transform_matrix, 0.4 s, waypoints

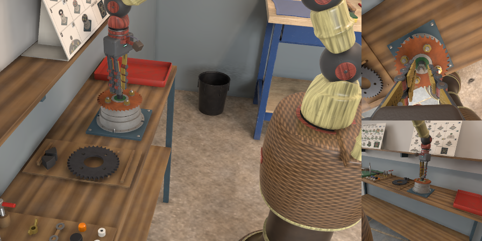R 690 -14 147, 0 0 -100, -44 -90 0, 27. Base. Camera 373 1166 800, 7 -84 -54, -99 -12 6
matrix: 0.899 -0.437 0.005 0.690 -0.437 -0.899 -0.003 -0.014 0.006 0.001 -1.000 0.147; gripper: 0.027
base: 0.000 0.000 0.000

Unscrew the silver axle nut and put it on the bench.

matrix: 0.212 -0.977 0.003 0.690 -0.977 -0.212 -0.003 -0.014 0.004 -0.002 -1.000 0.147
base: -0.001 -0.001 -0.001
